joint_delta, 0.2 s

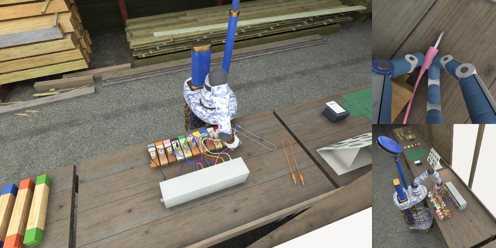R joints 24 42 14 123 30 36 -49, 390 48 13, -15 48 -86, 98 19 -6, 7, tips 0 -24 146, 8 1 148, -2 1 146. Torso joints 578. Base. Camera 962 -458 1092, -61 18 -77, 31 95 -3

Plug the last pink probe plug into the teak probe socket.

R502503503501502493496511t500518492i471487478m522487482 B500500500
